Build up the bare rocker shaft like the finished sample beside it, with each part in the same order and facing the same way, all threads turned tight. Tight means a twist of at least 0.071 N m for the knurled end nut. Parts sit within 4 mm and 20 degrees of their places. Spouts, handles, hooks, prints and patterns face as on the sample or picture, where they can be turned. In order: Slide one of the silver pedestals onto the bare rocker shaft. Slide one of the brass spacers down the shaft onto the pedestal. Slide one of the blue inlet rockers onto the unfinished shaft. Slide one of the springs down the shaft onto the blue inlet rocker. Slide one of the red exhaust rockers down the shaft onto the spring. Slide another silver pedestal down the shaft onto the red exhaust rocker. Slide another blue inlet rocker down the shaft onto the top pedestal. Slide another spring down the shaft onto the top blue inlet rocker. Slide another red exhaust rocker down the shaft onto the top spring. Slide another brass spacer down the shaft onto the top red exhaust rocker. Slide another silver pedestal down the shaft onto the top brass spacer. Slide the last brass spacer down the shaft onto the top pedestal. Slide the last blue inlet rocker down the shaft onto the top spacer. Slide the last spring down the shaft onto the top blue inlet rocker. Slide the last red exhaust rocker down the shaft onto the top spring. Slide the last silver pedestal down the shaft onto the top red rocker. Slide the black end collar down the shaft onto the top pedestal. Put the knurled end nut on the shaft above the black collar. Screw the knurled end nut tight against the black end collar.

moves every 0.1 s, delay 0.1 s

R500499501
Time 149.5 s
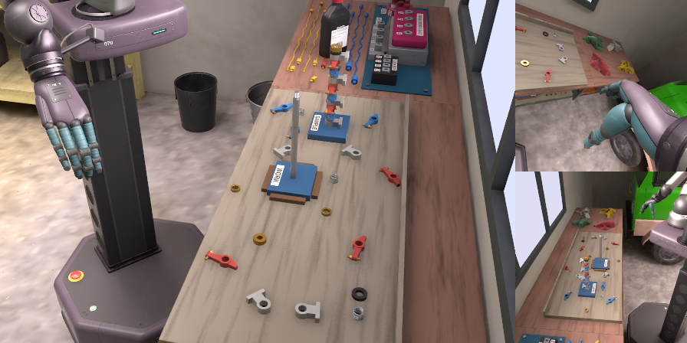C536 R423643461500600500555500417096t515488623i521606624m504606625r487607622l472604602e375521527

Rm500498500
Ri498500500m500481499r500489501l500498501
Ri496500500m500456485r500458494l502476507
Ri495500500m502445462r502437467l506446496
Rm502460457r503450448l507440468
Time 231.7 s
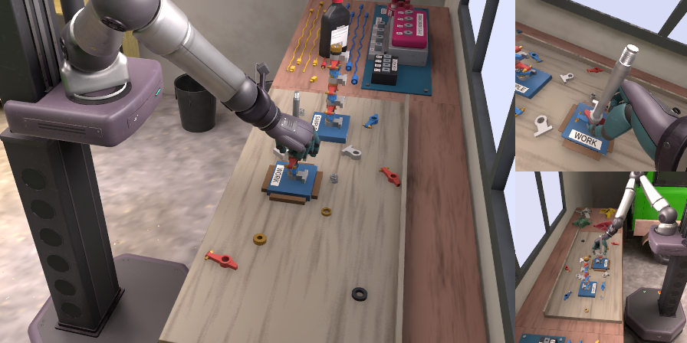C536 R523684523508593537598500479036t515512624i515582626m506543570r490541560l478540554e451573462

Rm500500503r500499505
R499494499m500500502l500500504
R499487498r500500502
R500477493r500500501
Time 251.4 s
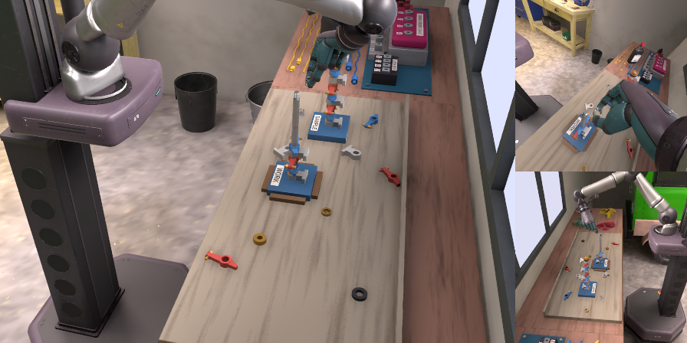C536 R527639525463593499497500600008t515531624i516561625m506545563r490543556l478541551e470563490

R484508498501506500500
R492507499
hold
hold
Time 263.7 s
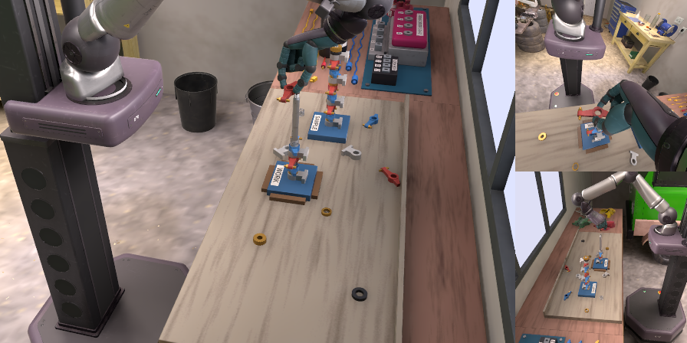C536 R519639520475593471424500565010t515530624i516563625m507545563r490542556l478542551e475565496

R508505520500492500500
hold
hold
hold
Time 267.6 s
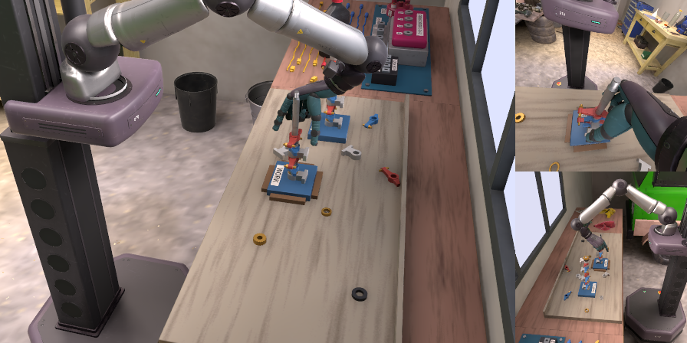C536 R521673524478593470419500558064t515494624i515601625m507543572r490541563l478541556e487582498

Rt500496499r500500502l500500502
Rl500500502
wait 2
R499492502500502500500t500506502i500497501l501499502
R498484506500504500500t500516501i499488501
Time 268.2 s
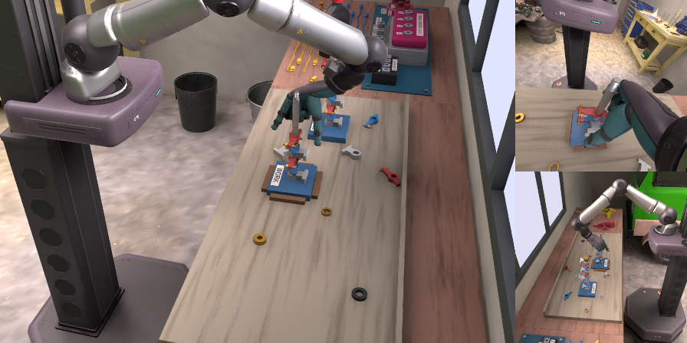C536 R521673525478593470419500559070t515488623i516603625m507544574r490540566l478540558e487582498

R498477514500510500500t500516499i499488500
R498474523500516500500i500490496
R498475530500521500500t500507493i500491488
R497478533500523500500t501511486i501489483
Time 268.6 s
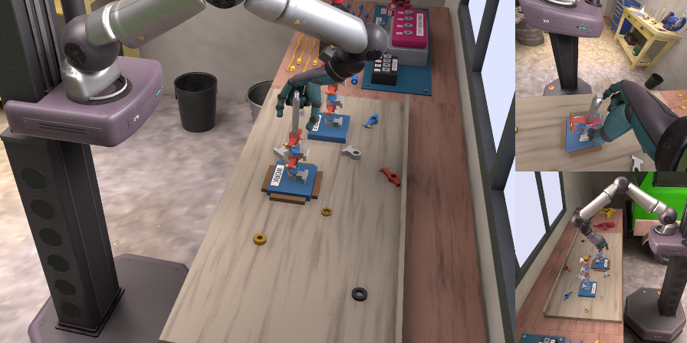C536 R521666530474593473428500569046t515505622i515587623m507544574r490540566l479539560e486578498

R497483534501524500500t501510485i501490486
R497487535501524499500t501510489i501491493
R496490536501524499500t499500499i500500499
R496491537501524499500t500506498i501495499m500500498r500500498l500500498
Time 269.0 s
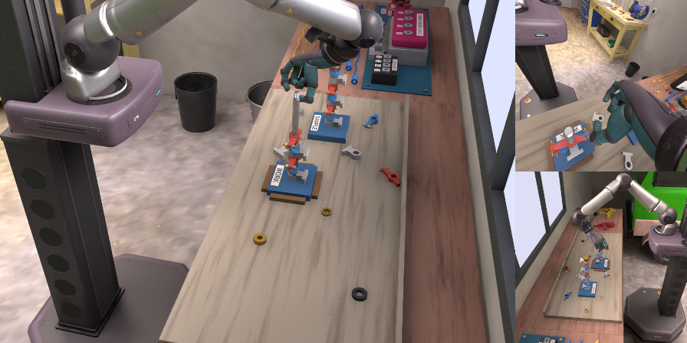C536 R520659545468593483454500589026t516518607i516574608m507544574r490540566l479539560e482572499

R495493538501524500500t500501499i500498500m499500500r500500499l500500499
R495495539500524500500t501505497i501494498m500500499r500500499l500500499
R494499540500524500500t500501500i500500501m500500501r500500501l500500501
R494501541500524499500t500502500i500497500r500500501
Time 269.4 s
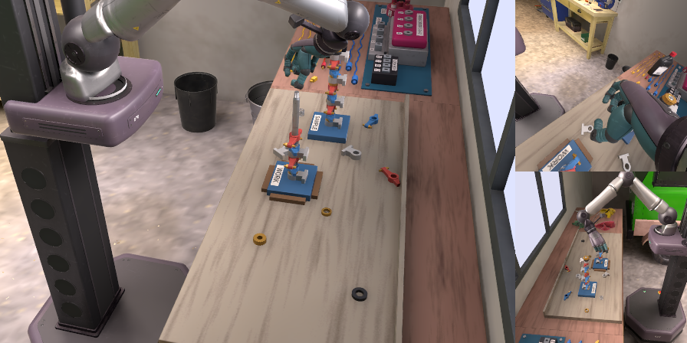C536 R518658558464593491478500598021t517521606i517570606m506544573r490540565l479539559e479568499

R495504542501524499500t500500501i500502501
R495506542501524499500
R496508543501524499500
R497510543500524499500
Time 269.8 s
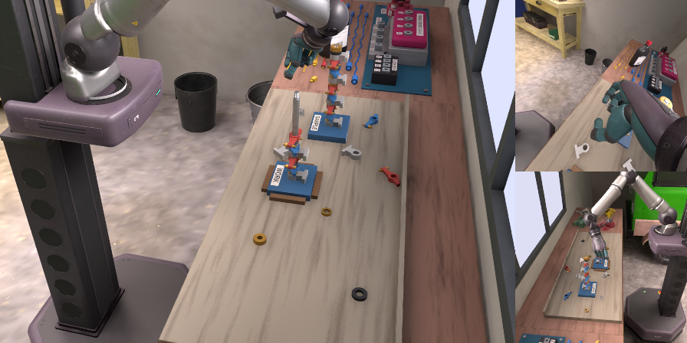C536 R517660573464593502507500600021t517522607i517572608m506544574r490540566l479539559e477564502

R499512543500524499500
R501514542500524499500
R503515540501524499500
R506515539501524499500
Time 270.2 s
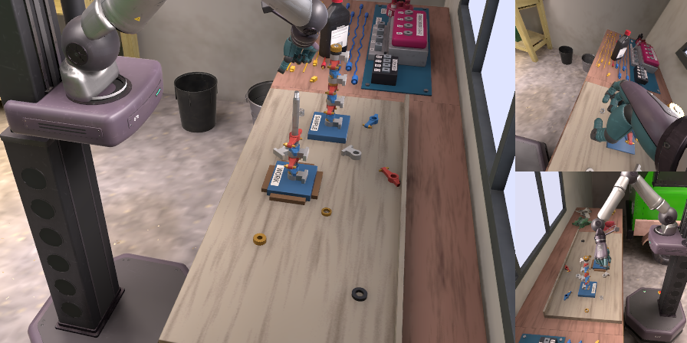C536 R517664589466593512536501593021t517522607i517572608m506544574r490540566l479539559e477562508

R509516537500524499500
R512516536500524499500
R515517533500524499500
R517518531500524499500
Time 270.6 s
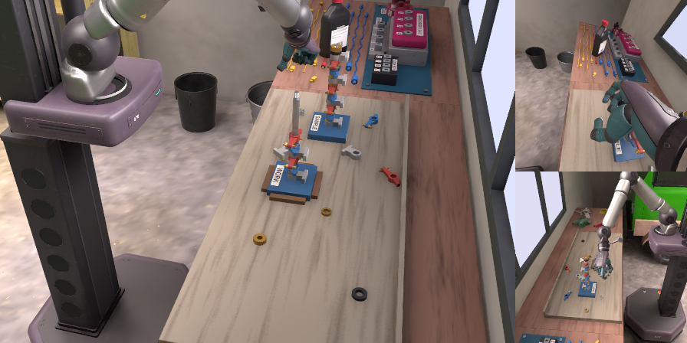C536 R521670603472593522561500579021t517522607i517572608m506544574r490540566l479539559e480563516

R519519528500524499500
R521520526500524499500
R522521523500524499500
R523523521500524499500
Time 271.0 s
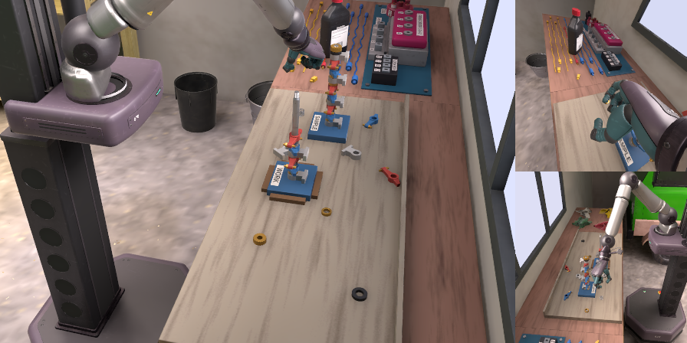C536 R528677613479594529582500558021t517522607i517572608m506544574r490540566l479539559e483566528

R524524518499524499500
R525525515499524499500
R526526512499524499500
R527528509500523499500e499523548
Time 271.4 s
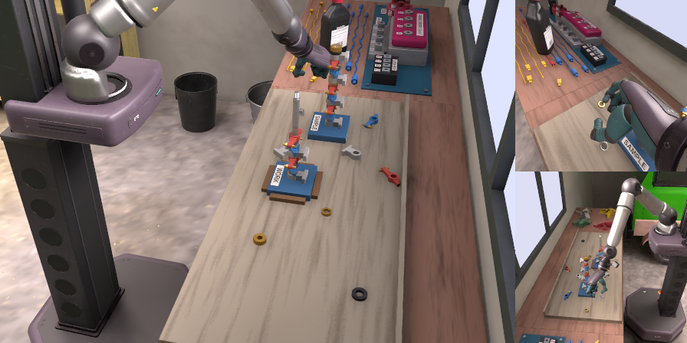C536 R538686620489594533595500531021t517522607i517572608m506544574r490540566l479539559e483570545

R526530507500523499500e498527547
R525532505500522500500e496530547
R519529503500518500500
R513524502500512499500
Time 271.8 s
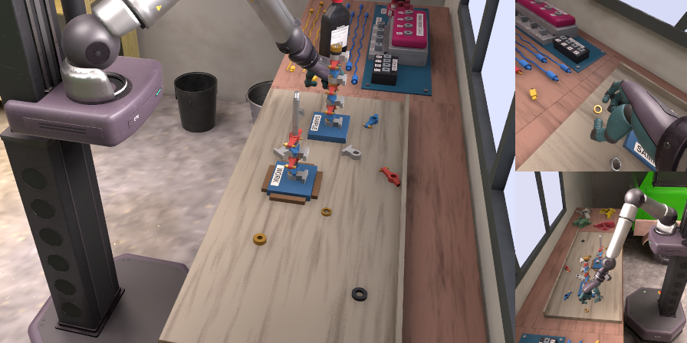C536 R548698623498594535600501504021t517522607i517572608m506544574r490540566l479539559e482579562

R506514500499507499500
R502506499
hold
hold
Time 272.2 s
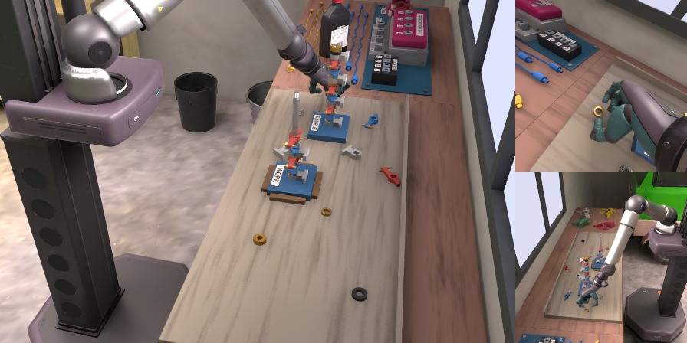C536 R551703623502594534600500495021t517522607i517572608m506544574r490540566l479539559e482584569

hold
R503505499
R507511499
R506516498
R503515499501500500500t501505499i500495500
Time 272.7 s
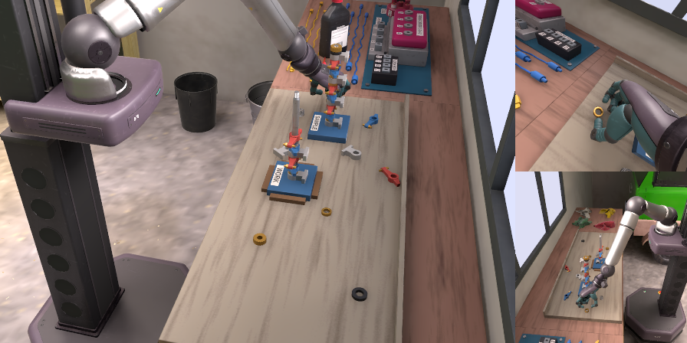C536 R552705623502594534600500496021t517522607i517572608m506544574r490540566l479539559e482586570

R500514499
R500510500i500495500
R499506500t500502500i500497500
hold
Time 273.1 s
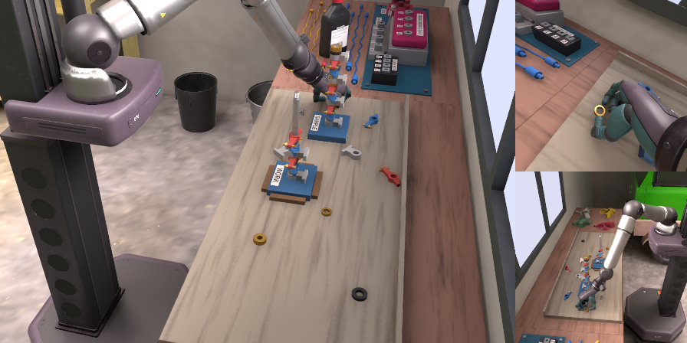C536 R553710623501594534600500496015t517526606i517567608m506544574r490540566l479539559e485591569

R498501499t500502500
Rt499499500i500499500
Rt500501500i501497499m500500498r500500498l500500498
Rm500500497r500500497
Rm500500497r500500497l501500497
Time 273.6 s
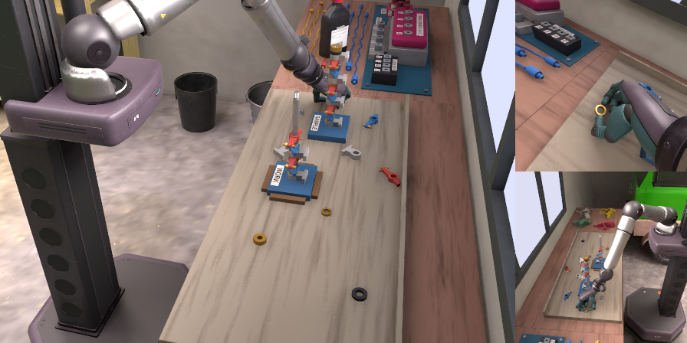C536 R553710624502594535600500496012t518527606i518565607m506544574r490540566l479539559e485592569

Rt500502500i500497500m500500497r500500497
Rm500500497l500501498
Rm500500497r500501498l500501498
Rt499502500i500497500r500501498
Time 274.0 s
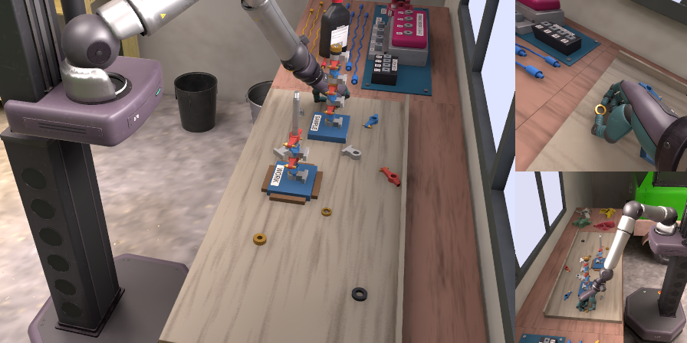C536 R553710624501594535600500496010t518529606i518563607m506544569r490540562l479540556e485592569

R498499499
R498492499i500497499
R496483498t500501499
R492471497500499500500
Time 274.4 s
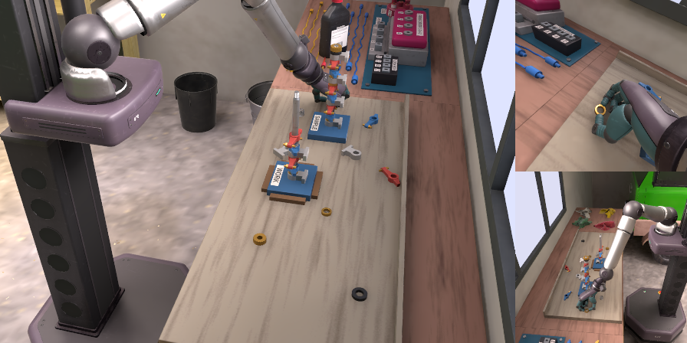C536 R553709623501594534600500496009t517530606i518563608m506544568r490541560l479540554e484590569

R485463496
R476457492500498500500
R467454488
R461453482500498500500
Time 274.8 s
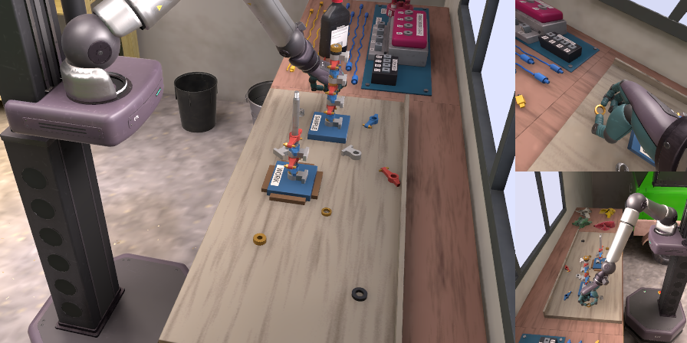C536 R549698622501594534600500497009t518530606i518563608m506544567r490541560l479540554e480580567

R458454478500497500500
R460455472500497500500
R465455467500497500500
R472456460
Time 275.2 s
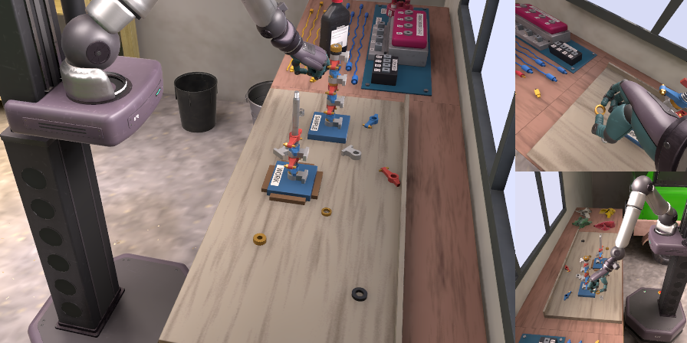C536 R534680614501594535600499500009t518530606i518563608m506544567r490541560l479540554e469558554

R478457455500498501500
R485459450500498501500
R489460448
R492463445
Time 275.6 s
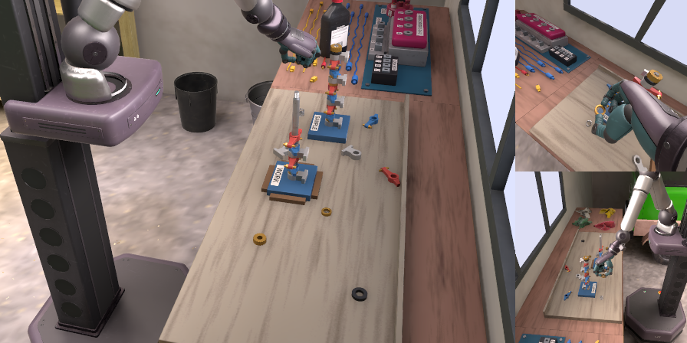C536 R527667601500594535600500502009t518530606i518563608m506544567r490541560l479540554e460548544

R494466443499499500500
R495471441
R496475439
R496480439
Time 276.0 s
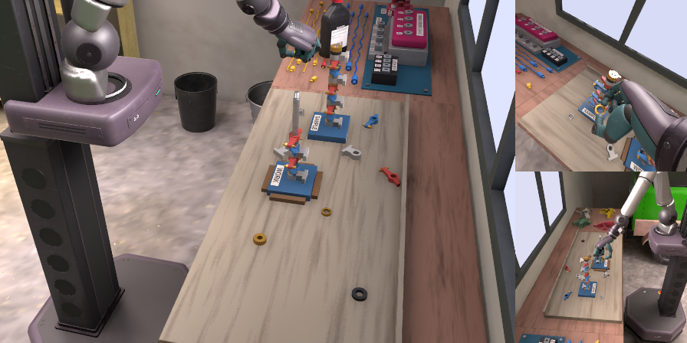C536 R525654581499594534600500503009t518530606i518563608m506544567r490541560l479540554e448540531

R495484439
R495488440500499500500
R494491438
R495492436e480500466
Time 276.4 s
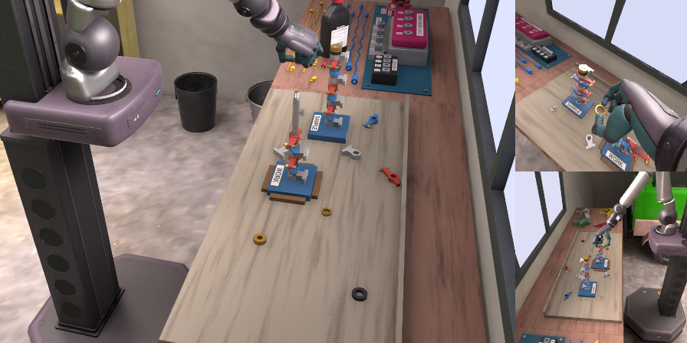C536 R524648560499594534600500504009t518530606i518563608m506544567r490541560l479540554e440537515

R494493435e480500473
R494495439e482501478
R494497445e486502482
R495499455
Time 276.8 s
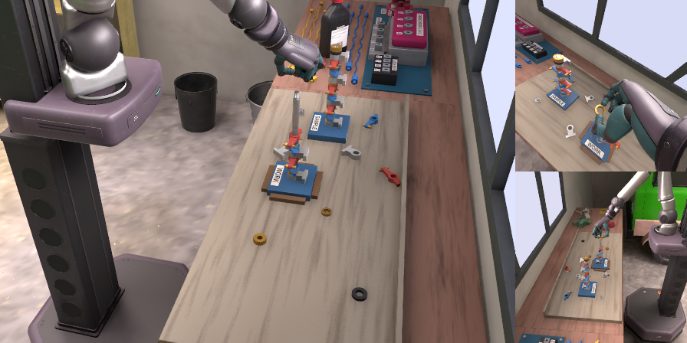C536 R522646535499594534600500504009t518530606i518563608m506544567r490541560l479540554e432538503

R496500466
R497500478
Rt499500500m500500501
hold
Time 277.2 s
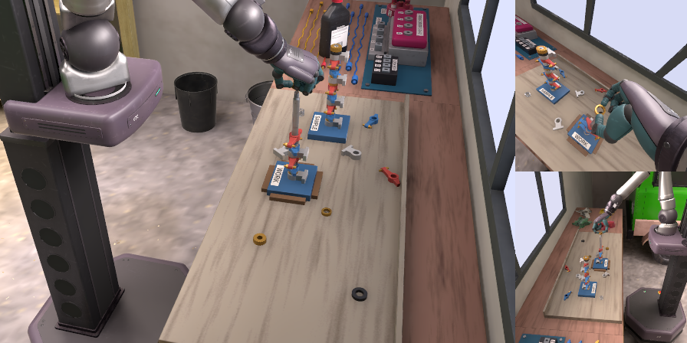C536 R521646524499594534600500504009t518530606i518563608m506544567r490541560l479540554e430538500

hold
hold
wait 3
R499500501
hold
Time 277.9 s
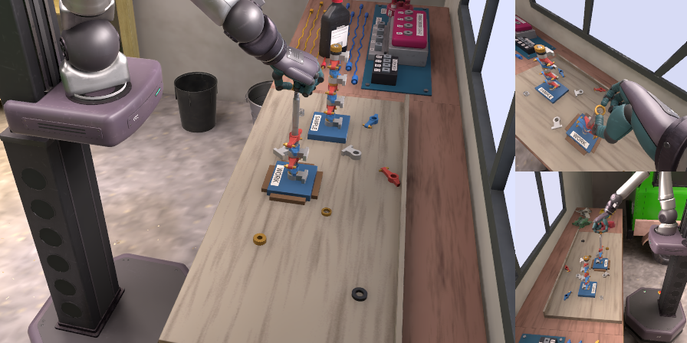C536 R521646524499594534600500504009t517529607i518563608m506544568r490541560l479540554e430538500

hold
R499499500
hold
R499500500
R499504500500499500500
R499508500
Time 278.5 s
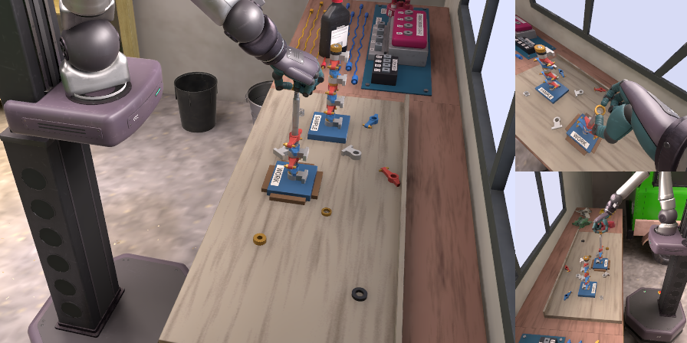C536 R521646524499594534600500504009t517529607i518563608m506544568r490541560l479540554e430538500

R499512500
R499514500
R499517500
R499518499
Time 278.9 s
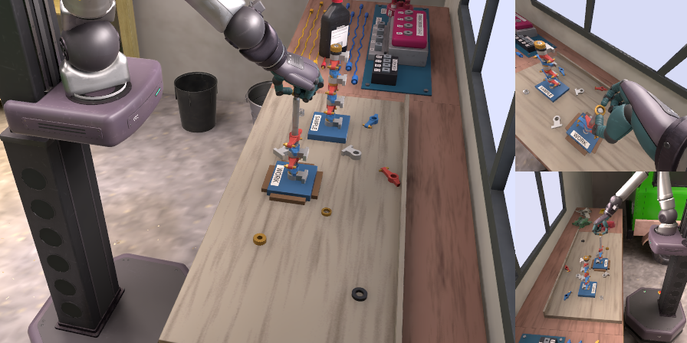C536 R521650524498594534600500505009t517529607i518563608m506544568r490541560l479540554e433540496

R499520499
R499523500
R499530500
R499535500
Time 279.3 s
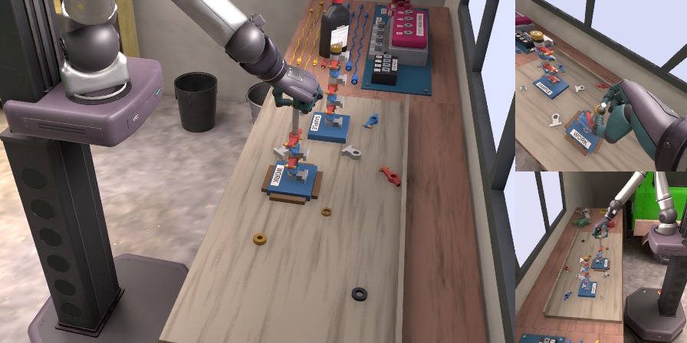C536 R521657524498594534600500505009t517529607i518562608m506544568r490541560l479540554e437545488

R499535500
R499531500
R499524500
R499517500
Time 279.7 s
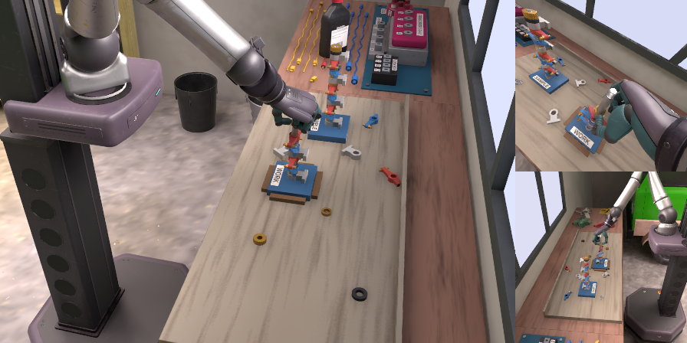C536 R521669524498594534600500505009t517529607i518562608m506544568r490541560l479540554e443556474

R499511500
R499507500
hold
hold
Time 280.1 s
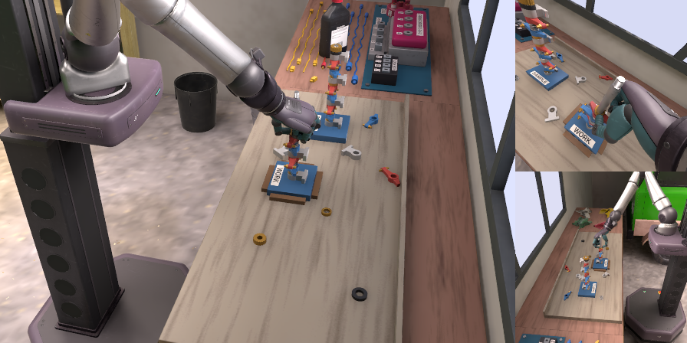C536 R521675524498594534600500505009t517529607i518562608m506544568r490541560l479540554e445562468

hold
Ri500499499
Ri500499500
Rt500498500i500501500
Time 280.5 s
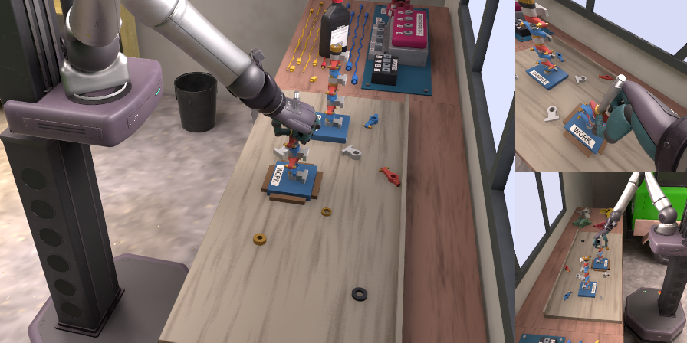C536 R521675524498594534600500505010t517529606i518563607m506544568r490541560l479540554e445562468

R499500500t500496500i500504500
Rt499493500i499507500r500500501l500500501
Rt499495500i499507500m500500503r500500502l500500502
Rt500498500i499504500m500500504r500499504l500500502
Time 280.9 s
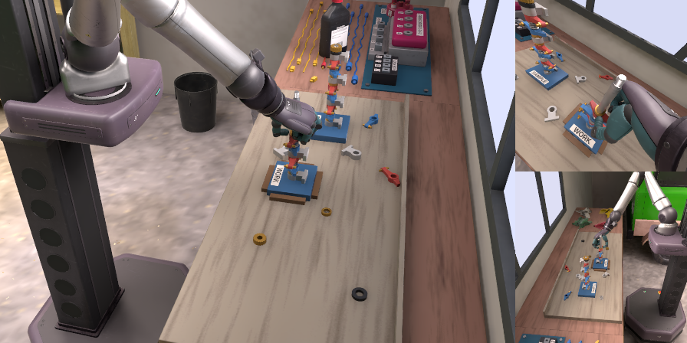C536 R521675524498594534600500505018t517523606i517568608m506544569r490541561l479540555e446563468

Rt500501500m500500504r500499504
Rm500500503r500500502l500500502
Rr500500502
R499498501
R499494501l500499501
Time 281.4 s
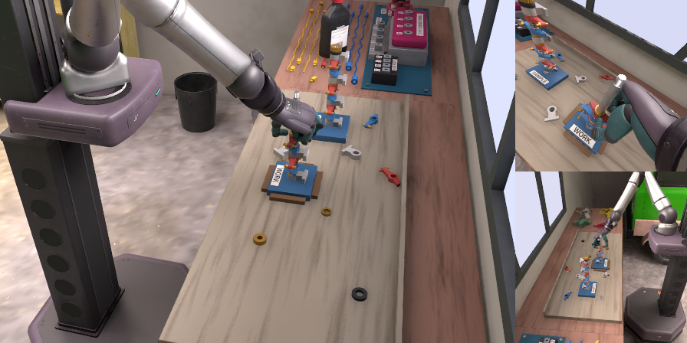C536 R521675524498594534600500505019t517523606i517571608m506544574r490540565l478540558e445563468

R499489500l501499502
R499483498
R499479495
R499477492
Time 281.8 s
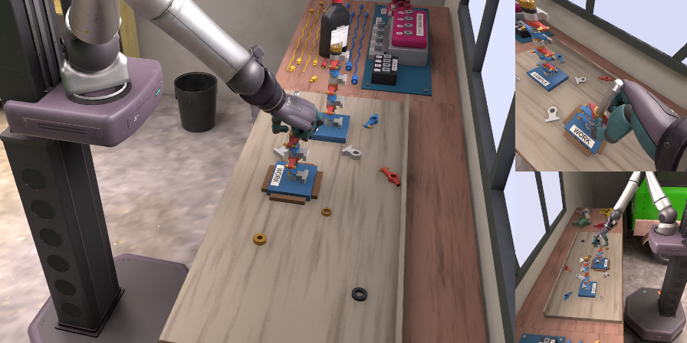C536 R521672524498594534600500505019t517524606i517571608m506544574r490540566l479539560e444559471

R500480491
R499487494
hold
hold
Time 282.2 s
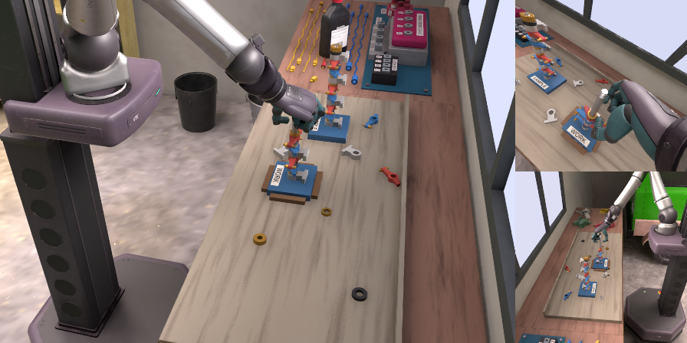C536 R521665521498594534600500505019t517524606i517571608m506544574r491540566l479539560e440552478

R499500500
hold
Ri500500501
Rt501497506i499505508
Rt502486515i498517516
Rt500474516i498528514
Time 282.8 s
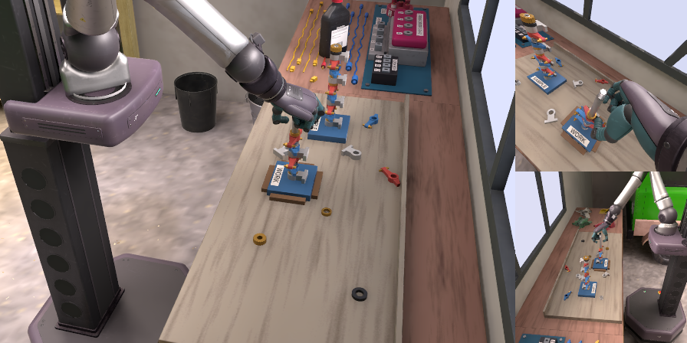C536 R521665521498594534600500505027t518519614i515578618m506544574r491540566l479539560e440552478

Rt500470510i500527506
Rt499479502
Rt498490499i501506499
Rt498496499
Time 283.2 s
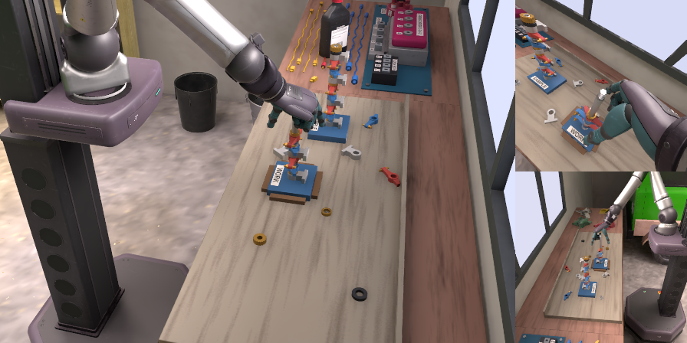C536 R521665521498594534600500505069t517490624i515605624m506544574r491540566l479539560e440552478

hold
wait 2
R499492500500501500500t500508502i500487502
R498483501500502500500t500512502i500483502
R497471504500504500500t500511501i500485501
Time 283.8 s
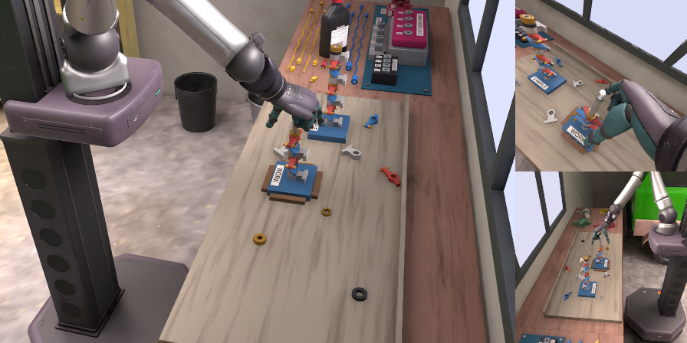C536 R521664521498594534600500504064t515492624i515598625m506544574r491540566l479539560e440551478

R497464509501506500500t500511500i500489500e481470546
R500461516501508500500t500509500i500489500
R504464523501510500500t500510500i500489500
R507473530500511500500t500510500i500489500
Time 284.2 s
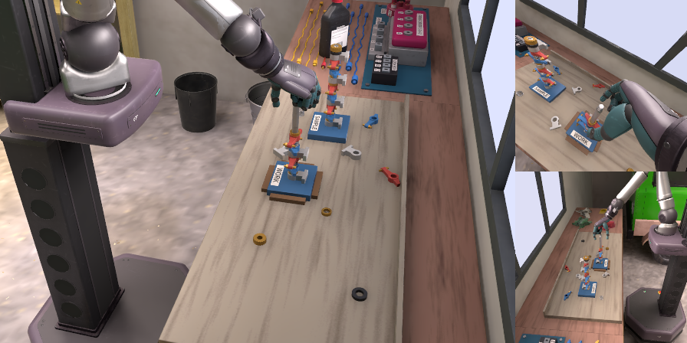C536 R522650526502594535600500495040t515507625i515579626m506544574r491540566l479539560e432539498

R509484534500512500500t500509500i500495500
R510495534500512499500t500509500i500494500
R510504533501513499500t500509500
R509511531501513499500t500500499i500496499
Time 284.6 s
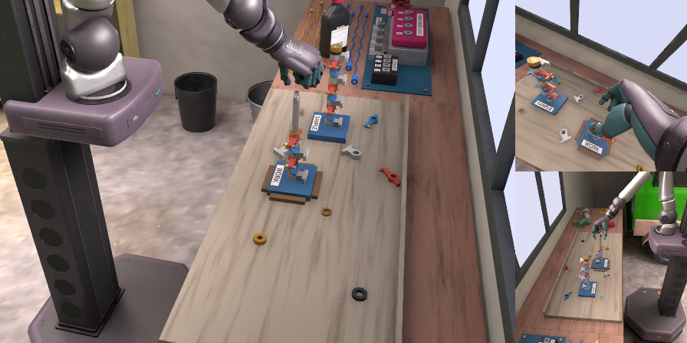C536 R525647536506594534598500482026t515517625i515572626m506544574r491540566l479539560e432536510

R508518531501514500500t500501500i500499500
R506529530500516500500t500502500i500498500e535509520
R503539529500519500500t500507499i500495499m500500498r500501498l500500498e546515511
R499548524500521500500t500502500i499500500m500500499r500500499l500500499
